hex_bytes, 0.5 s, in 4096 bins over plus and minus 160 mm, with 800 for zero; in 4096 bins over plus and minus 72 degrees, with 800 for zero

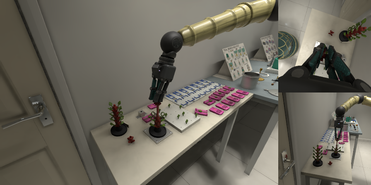R 57 290 507, -29 94 -19, -57 0 82, 14. Camera 506, -3 46 89, 100 7 0

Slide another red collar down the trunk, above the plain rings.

7BC7FB8AF800800800FF3
